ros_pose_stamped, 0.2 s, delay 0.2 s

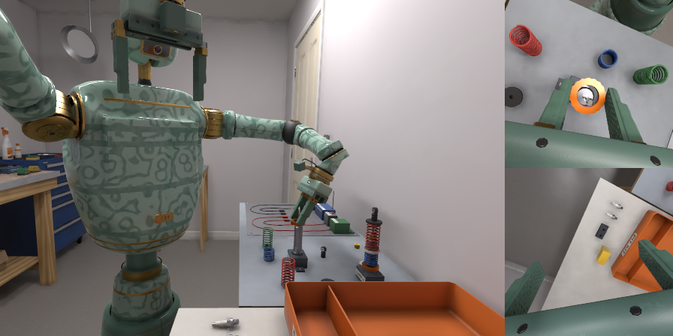R 450 -169 1304, 0 0 -100, 11 99 0, 110. L 430 262 998, -26 -38 -89, -82 57 0, 39. Base. Camera 856 -404 1242, -67 73 -13, 73 68 3
right_pose: {position: {x: 0.4504, y: -0.1692, z: 1.3039}, orientation: {x: -0.057, y: -0.998, z: 0.000, w: 0.001}}
right_gripper: {position: 0.1100}
left_pose: {position: {x: 0.4298, y: 0.2619, z: 0.9979}, orientation: {x: 0.447, y: -0.862, z: 0.111, w: 0.211}}
left_gripper: {position: 0.0387}
base: {forward: 0.0000, left: 0.0000, turn_left: 0.000}

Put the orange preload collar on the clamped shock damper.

right_pose: {position: {x: 0.4506, y: -0.1693, z: 1.3038}, orientation: {x: -0.057, y: -0.998, z: 0.000, w: 0.001}}
left_pose: {position: {x: 0.4325, y: 0.2630, z: 0.9888}, orientation: {x: 0.447, y: -0.862, z: 0.111, w: 0.211}}
left_gripper: {position: 0.0289}
base: {forward: 0.0002, left: 0.0002, turn_left: 0.000}
